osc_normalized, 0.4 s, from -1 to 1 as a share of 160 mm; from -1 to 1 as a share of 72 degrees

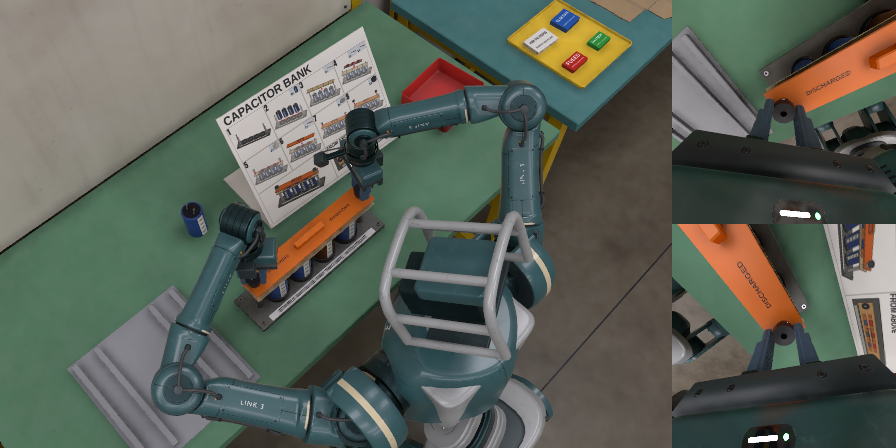R 402 -142 143, 0 0 -100, 95 -31 0, 29. L 401 167 141, 0 1 -100, -67 -74 -1, 29. Base. Camera -191 476 1394, 39 -35 -85, -69 -72 -1

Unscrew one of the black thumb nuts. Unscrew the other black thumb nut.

[0.002, 0.001, 0.001, 0.005, 0.002, 0.345, 1.00, 0.000, 0.000, 0.000, 0.005, -0.005, 0.342, 1.00, 0.000, 0.000, 0.000]
